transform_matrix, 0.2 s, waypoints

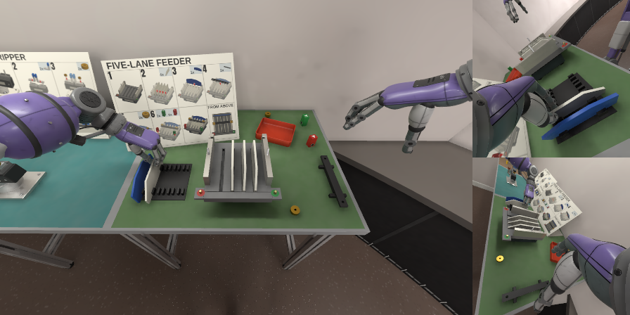R 446 -304 236, 0 0 -100, 65 76 0, 96, tips 15 -12 123, 21 106 124, 4 106 125, -13 107 122. L 523 263 52, 0 0 -100, -1 100 0, 1, tips 16 -39 124, 24 -55 125, 7 -55 125, -10 -43 56. Base. Head 0 50. Camera 159 0 503, 64 0 -76, 0 -100 0
right matrix: -0.763 0.647 0.001 0.446 0.647 0.763 0.004 -0.304 0.002 0.003 -1.000 0.236; gripper: 0.096; thumb: 0.015 -0.012 0.123; index: 0.021 0.106 0.124; middle: 0.004 0.106 0.125; ring: -0.013 0.107 0.122
left matrix: -1.000 -0.005 0.000 0.523 -0.005 1.000 0.002 0.263 0.000 0.002 -1.000 0.052; gripper: 0.001; thumb: 0.016 -0.039 0.124; index: 0.024 -0.055 0.125; middle: 0.007 -0.055 0.125; ring: -0.010 -0.043 0.056
base: 0.000 0.000 0.000
head: -0.001 0.870

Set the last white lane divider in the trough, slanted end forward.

left matrix: -1.000 -0.005 0.000 0.523 -0.005 1.000 0.003 0.262 0.000 0.003 -1.000 0.074; gripper: 0.000; thumb: 0.018 -0.060 0.115; index: 0.022 -0.046 0.122; middle: 0.006 -0.047 0.120
